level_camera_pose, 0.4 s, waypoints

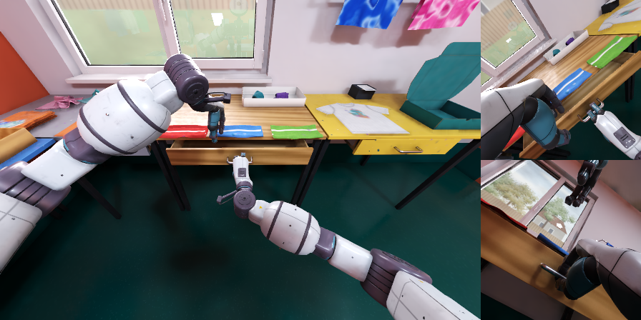R -4 542 580, 1 53 84, 1 -84 53, 0, tips 22 52 151, 30 65 153, 6 64 152. L -91 338 525, -1 100 -1, -17 -1 -99, 40, tips 22 -28 153, 30 -88 155, 6 -88 154. Base. Head 0 42. Camera 1220, 0 67 74, 100 0 0
R499635395501553584501416553000t500500500i500500500m500500500 L477584381499600499483499401040t500500500i500500500m500500500 B500500500 E500500

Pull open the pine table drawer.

R499634358500552585500415552000t503528487i499479490m501495497
